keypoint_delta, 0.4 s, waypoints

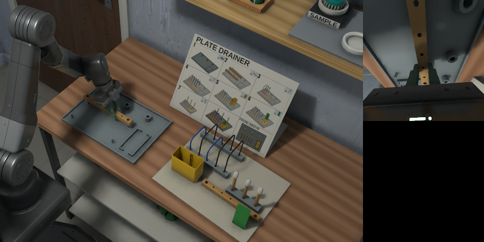R -201 1376 1174, 27 95 -18, 56 0 83, 20. Base. Camera 1429, 3 77 64, 100 -4 0

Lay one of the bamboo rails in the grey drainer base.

R500511499511500518488500485 B500500500
